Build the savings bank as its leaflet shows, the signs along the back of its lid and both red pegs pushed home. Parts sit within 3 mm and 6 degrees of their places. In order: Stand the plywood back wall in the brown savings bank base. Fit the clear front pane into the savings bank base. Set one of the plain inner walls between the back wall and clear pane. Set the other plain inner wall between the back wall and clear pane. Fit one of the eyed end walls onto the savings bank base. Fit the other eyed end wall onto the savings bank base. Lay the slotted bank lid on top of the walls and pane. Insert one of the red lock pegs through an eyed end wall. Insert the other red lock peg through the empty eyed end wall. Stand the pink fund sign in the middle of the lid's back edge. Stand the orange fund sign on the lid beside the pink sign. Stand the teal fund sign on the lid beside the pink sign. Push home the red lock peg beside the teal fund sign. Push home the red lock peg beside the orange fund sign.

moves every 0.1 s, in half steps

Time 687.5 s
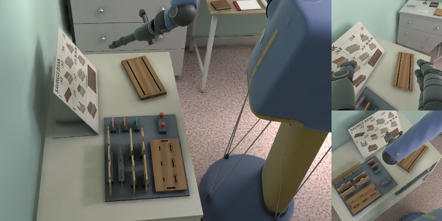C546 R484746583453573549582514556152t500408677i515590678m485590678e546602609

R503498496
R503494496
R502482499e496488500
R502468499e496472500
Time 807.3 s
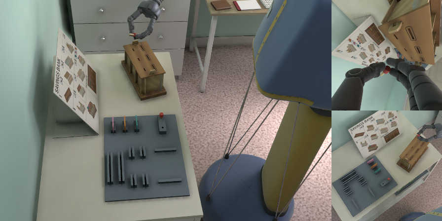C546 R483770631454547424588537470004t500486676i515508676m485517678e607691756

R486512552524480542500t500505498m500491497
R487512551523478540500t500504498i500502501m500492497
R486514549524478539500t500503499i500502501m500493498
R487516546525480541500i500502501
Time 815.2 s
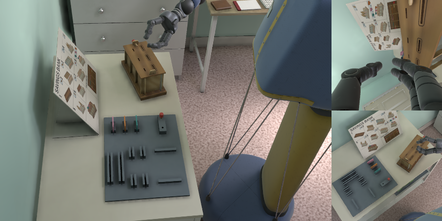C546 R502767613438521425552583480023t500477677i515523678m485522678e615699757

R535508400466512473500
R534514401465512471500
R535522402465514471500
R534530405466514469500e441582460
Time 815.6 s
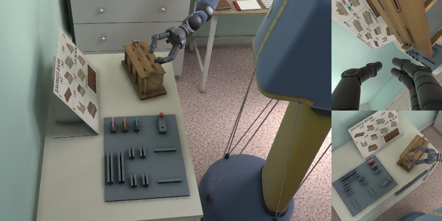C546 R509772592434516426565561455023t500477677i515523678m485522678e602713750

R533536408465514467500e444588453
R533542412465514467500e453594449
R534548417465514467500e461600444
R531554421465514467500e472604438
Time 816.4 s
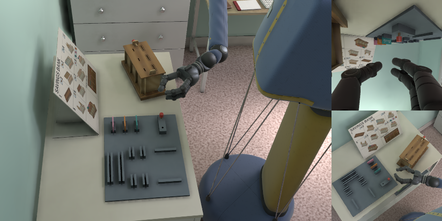C546 R521795559426513434566490425023t500477677i515523678m485522678e587756724

R521556452463516468500e512578443
R519548460469514474500
R515540469478510481500
R509528479485506486500
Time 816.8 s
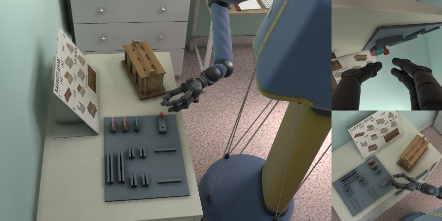C546 R524805552423513437555463425023t500477677i515523678m485522678e590771712

R504518486491504492500
R502508492
R503504494499502498500
hold
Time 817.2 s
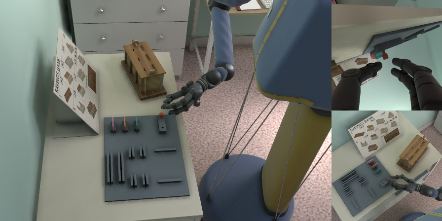C546 R524808550422513438552459425023t500477677i515523678m485522678e591774710

R501498497500500500500
hold
hold
hold
R492504493
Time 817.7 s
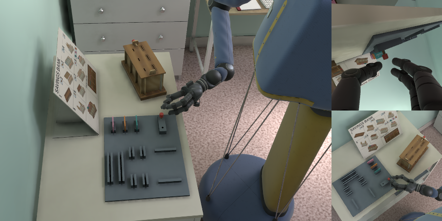C546 R524808550422513438552459425023t500477677i515523678m485522678e591774709

R482510489499500503500
R480512484
R480512481e479502487
R483506482
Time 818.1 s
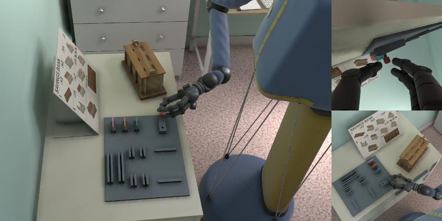C546 R520810548422512438553459426023t500477677i515523678m485522678e588776706

R488502486
hold
R500498496
Rt500505499i500497500m500495499
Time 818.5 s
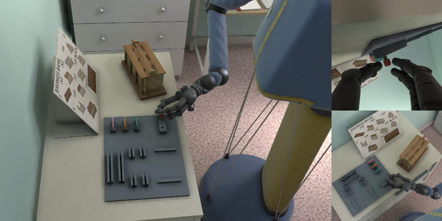C546 R518811546422512438553459426023t500477677i515523678m485522678e586776705

Rt500506499i500491500m500494499
Rt500506500i500494501m500494500
R502498499t500505500i500496500m500495500
Rt500501500m500501500
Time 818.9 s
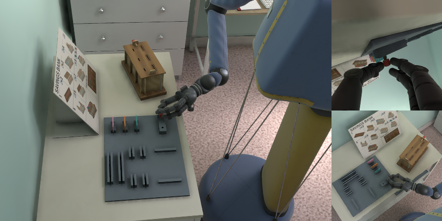C546 R518811546422512438553459426012t500482677i515517679m485516678e586776705

Rt500510495i500491496m500493497
Rt500519491i500483493m500486494
Rt500521489i500481492m500484493
Rt500520491i500480492m500487495
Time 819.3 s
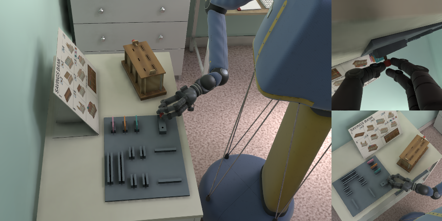C546 R518811546422512438553459426001t500487675i515518678m485505673e586776705

Rt500517492i500478492m500494498
Rt500515493i500479492m500498500
R503496498t500512495i500482493m500500501
R503482498t500510496i500483494m500502501
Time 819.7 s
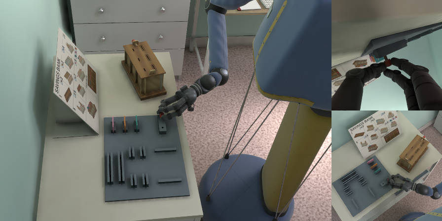C546 R518811546422512438553459426000t500488674i515518679m485502673e586776705

R502468499t500509496i500484494m500503501
R502466499504498500500t500507497i500485495m500503501
R500470500506496499500t500506497i500486495m500504501
R499474503513492499500t500505498i500487495m500503501
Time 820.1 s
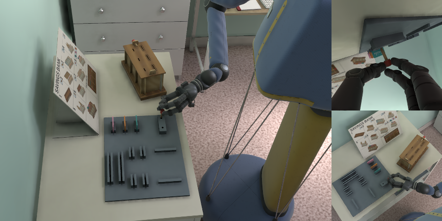C546 R518804546423514438553460425002t500487675i515518679m485505674e585774707

R498478505522488499500i500485494e462444535
R495480507532482496500t500508497i500484494m500500501
R492480509540478494500t500509497i500484494m500498500
R492480511541476495500t500510496
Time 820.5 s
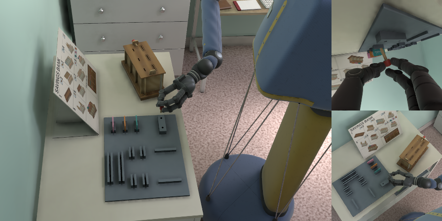C546 R517801548431530434561476425003t500486675i515517678m485506675e575759714

R491484512539476496500e446400539
R491486512536478496500t500508497i500487495m500501500e458414531
R492486514536478496500t500507498i500488496e450412521
R493488513535480497500t500506498m500503501e435404511
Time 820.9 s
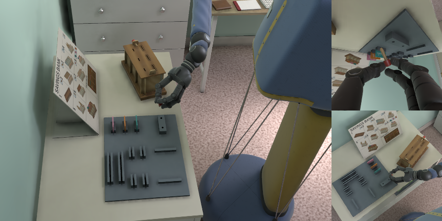C546 R515798551442549435573494432003t500486676i515517678m485506675e565742720

R491490512533480497500t500506498i500489496
R491490512533480497500t500505498m500502501
R491492517536482498500t500504498i500490497m500502501
R492490518538482499500m500502501
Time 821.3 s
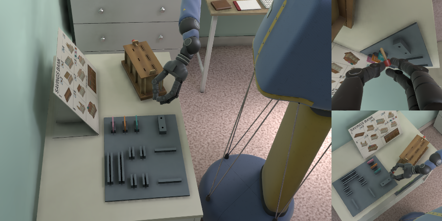C546 R513797555451564441581509442004t500486676i515517678m485508675e550724718

R492490518539482501500
R491490521540484502500i500490496e410394443
R493488525542486502500
R496486525545486502500i500490496
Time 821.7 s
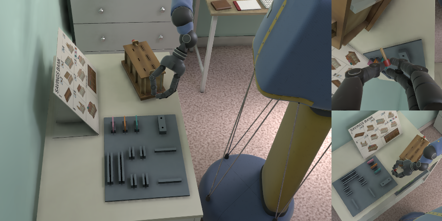C546 R511795560455577455587525457005t500485676i515516678m485509676e533703707

R497486527547486506500t500506498
R501484530549488505500t500507497i500490496m500499499
R502482529550488504500i500489496e412380352
R503480526546490504500e420372345
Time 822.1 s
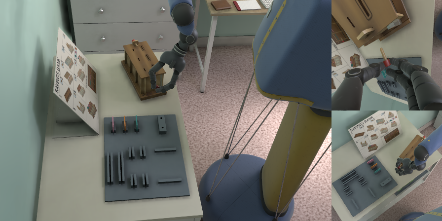C546 R511792567455587477589540478005t500485676i515516678m485508675e514681683

R503484521541492504500t500508497m500499500e443376353
R504488516529494502500t500509497i500488496m500498500e466406391
R504492511519498501500i500487495e483434429
R504496507512500500500e491458455
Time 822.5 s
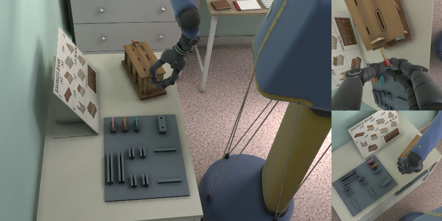C546 R512790572454588493589546491004t500486676i515517678m485507675e506661661

R502498503t500507497i500489496m500501500e496470468
Rt500506498e499480487
R503496496502500499500t500505499i500491497m500503501
Rt500504499m500503501
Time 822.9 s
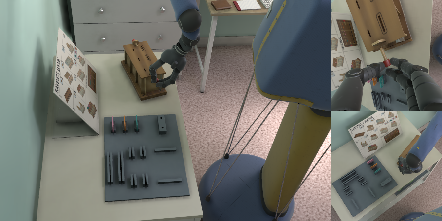C546 R512790572454589495589546492004t500485677i515517678m485508675e505656655

hold
Rt500504498i500492497m500502501
Rt500503499i500493498m500502501
hold
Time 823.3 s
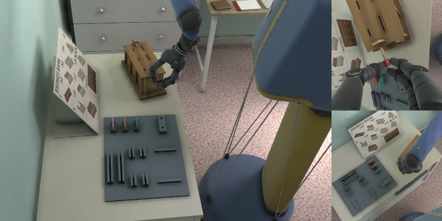C546 R512790572454589495589545492006t500484677i515516678m485510677e505656655

hold
R499500503500504500500m500501500
R498500508500506500500
R497498511t500503499i500494498
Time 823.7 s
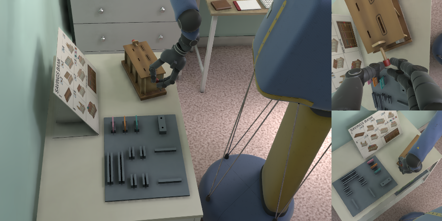C546 R511790573454589496589545490007t500484677i515516679m485511677e505656656

R497498511i500495498m500501501
R497498511
R495498512i500494498m500501500
R494498515
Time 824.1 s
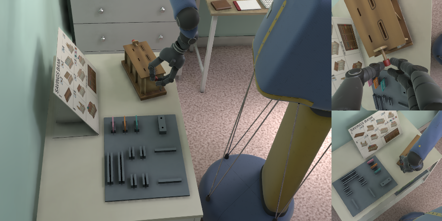C546 R510790576454589497589545490008t500484677i515516679m485512678e507656660

R495498516i500495498
R495498516
R495498512t500504498i500493498m500499500
R497498506
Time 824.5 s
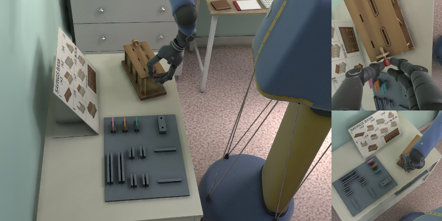C546 R509790580454589497589545490008t500484677i515516678m485512677e508656666

R499498503t500505498
Ri500492497m500498500
Rt500506498
hold
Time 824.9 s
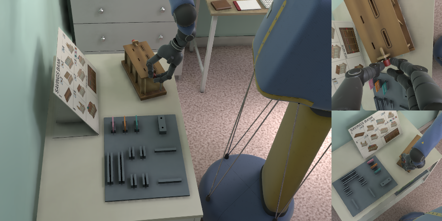C546 R508790581454589497589545490007t500484677i515516678m485511677e509657667

Rt500505498i500493497
Rm500501500
Rt500504499i500494498
Rt500503499m500502500
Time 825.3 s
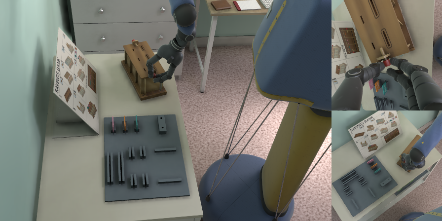C546 R508790581454589497589545490006t500484677i515516678m485511677e509657667

Rt500504499m500501500
Rt500503499i500495498
Rt500501499i500498499m500499500
Rt500499500i500501500m500501500
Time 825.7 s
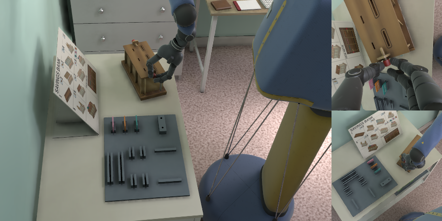C546 R508790581454589497589545490008t500484677i515517678m485511677e509657667

Rt500498500i500502500m500502500
Rt500497500i500503500m500504500
Rt500496500i500504500m500505500
Rt500494500i500505500m500507501
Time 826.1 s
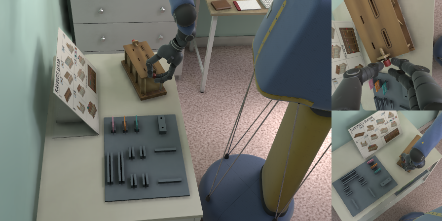C546 R508790581454589497589545490015t500480677i515520678m485515677e509657667

Rt500496500i500502500m500506501
Rm500505501
hold
hold
hold
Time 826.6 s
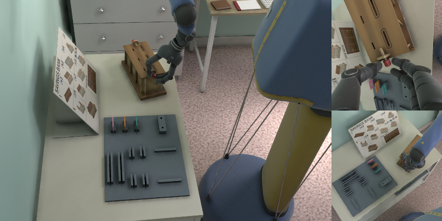C546 R508790581454589497589545490022t500477677i515522678m485521678e509657667

R511484491m500501500
R522470486t500504499i500496499m500497500
R523468485500502500500t500507498i500495498m500496499
R519474485500504500500t500504500i500496500m500497500
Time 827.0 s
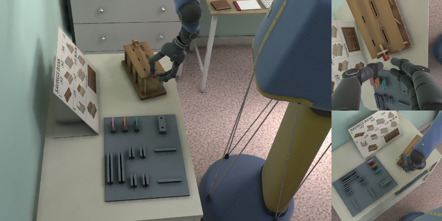C546 R512785579454589497588545489015t500481676i515518677m485518678e508652663

R509482483496508500500t500507498i500495499m500495499
R499490482490516499500t500513495i500489497m500490497
R494494481482526496500t500499500i500500501m500500501e505504518
R492494474475534496500t500495502i500503501m500503501
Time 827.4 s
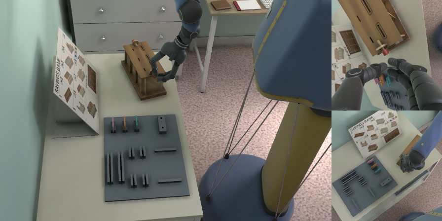C546 R511784575455589494586542472003t500488674i515513677m485513677e508651661

R490492469470540496500
R484494468468544495500
R479496463467546494500
R476498461466548492500
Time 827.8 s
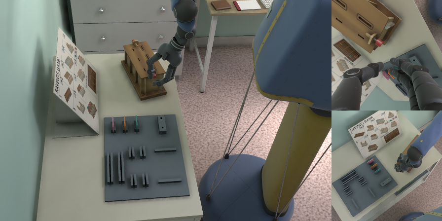C546 R507783568456589488572527436013t500482676i515517678m485518678e509655666

R473498460466548492500e507530533
R470500459466546489500e508534535
R468502459466546489500e508538535
R466504460466546489500e507546533
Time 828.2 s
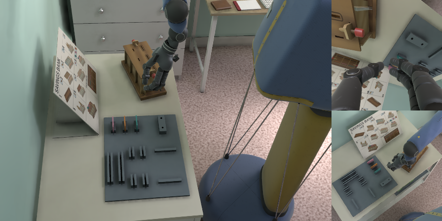C546 R500784559457588481545502411013t500482676i515517678m485518678e509661670

R463506459467546486500e506544527
R461508460468546484500
R461510460469546481500
R460512461470546480500
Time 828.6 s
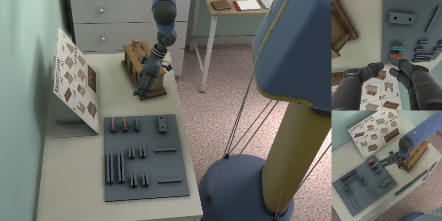C546 R491786551461589475510477403013t500482676i515517678m485518678e510670673

R459514464472546479500
R460516465473546476500e504546511
R460516465475546475500
R461516467476546474500
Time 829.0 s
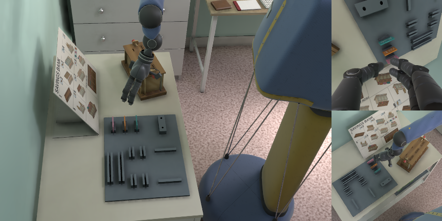C546 R482790543468590470471460413013t500482676i515517678m485518678e509679673

R463518468479546471500
R465518471479546471500
R468520472481546470500e501544493
R469520474483546470500
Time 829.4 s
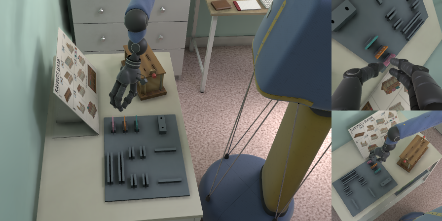C546 R474795537478591466434460436013t500482676i515517678m485518678e509689671

R472518475485546469500
R476518477487546468500
R480518481489548467500
R483518482490546469500e502540487
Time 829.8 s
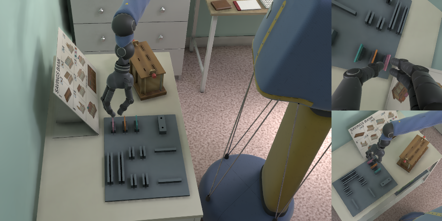C546 R469799533488592463408475468013t500482676i515517678m485518678e509699667

R484514484491540473500e501532486
R488512486493532476500e502532487
R494510490496522484500e502526492
R499508494498514492500e502516495
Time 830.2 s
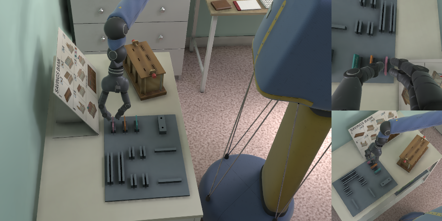C546 R466802531495592460401489489013t500482676i515517678m485518678e509705665

R498502497500508496500
R498500497499504498500
R501500497
R503498498500500500500
